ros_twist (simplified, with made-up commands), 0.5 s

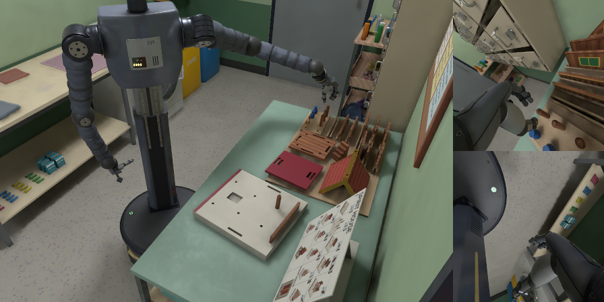R -158 -172 558, -63 68 -39, -27 -65 -71, 96, tips 15 -12 123, 21 106 124, 4 106 125, -13 107 122, -28 104 102. L 78 866 948, -2 6 -100, 25 -97 -6, 32, tips 15 -23 124, 23 -70 125, 6 -70 125, -10 -40 66, -21 -39 59. Base. Camera 1388 -75 1821, -75 23 -62, 29 96 1

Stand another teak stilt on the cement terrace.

right_twist: {linear: {x: 0.000, y: 0.000, z: 0.000}, angular: {x: 0.00, y: 0.00, z: 0.00}}
right_gripper: {position: 0.096}
right_thumb: {thumb_x: 0.000, thumb_y: 0.000, thumb_z: 0.000}
right_index: {index_x: 0.000, index_y: 0.000, index_z: 0.000}
right_middle: {middle_x: 0.000, middle_y: 0.000, middle_z: 0.000}
right_ring: {ring_x: 0.000, ring_y: 0.000, ring_z: 0.000}
right_little: {little_x: 0.000, little_y: 0.000, little_z: 0.000}
left_twist: {linear: {x: -0.006, y: 0.007, z: -0.001}, angular: {x: -0.02, y: 0.00, z: 0.01}}
left_gripper: {position: 0.032}
left_thumb: {thumb_x: 0.000, thumb_y: 0.000, thumb_z: 0.000}
left_index: {index_x: 0.000, index_y: 0.000, index_z: 0.000}
left_middle: {middle_x: 0.000, middle_y: 0.000, middle_z: 0.000}
left_ring: {ring_x: 0.000, ring_y: 0.000, ring_z: 0.000}
left_little: {little_x: 0.000, little_y: 0.000, little_z: 0.000}
cmd_vel: {linear: {x: 0.000, y: 0.000}, angular: {z: 0.000}}
